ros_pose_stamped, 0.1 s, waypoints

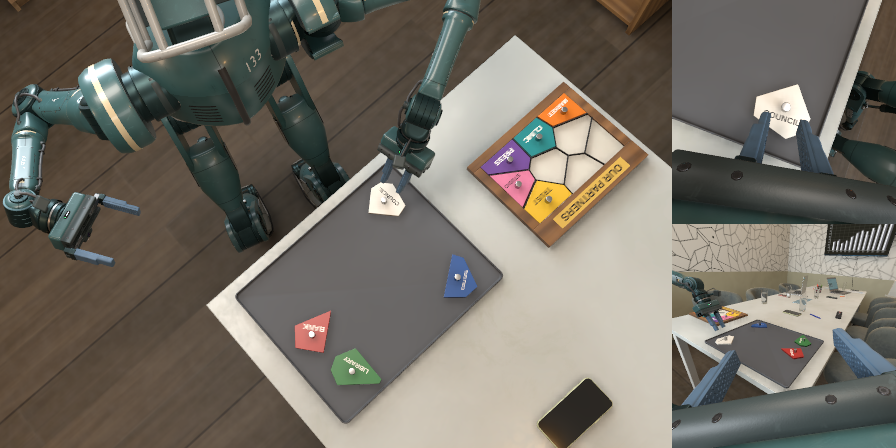R 263 -322 1024, 68 73 -7, 71 -64 28, 110. L 361 228 827, 21 -45 -87, -91 -42 0, 32. Base. Camera 829 -30 2271, -29 7 -95, 46 88 -8
right_pose: {position: {x: 0.2628, y: -0.3217, z: 1.0244}, orientation: {x: -0.623, y: -0.383, z: -0.658, w: 0.180}}
right_gripper: {position: 0.1100}
left_pose: {position: {x: 0.3613, y: 0.2283, z: 0.8274}, orientation: {x: 0.814, y: -0.521, z: 0.218, w: 0.138}}
left_gripper: {position: 0.0318}
base: {forward: 0.0000, left: 0.0000, turn_left: 0.000}

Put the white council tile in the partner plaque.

right_pose: {position: {x: 0.2628, y: -0.3212, z: 1.0251}, orientation: {x: -0.623, y: -0.383, z: -0.658, w: 0.180}}
left_pose: {position: {x: 0.3593, y: 0.2203, z: 0.8194}, orientation: {x: 0.811, y: -0.526, z: 0.217, w: 0.139}}
base: {forward: 0.0002, left: -0.0003, turn_left: 0.000}
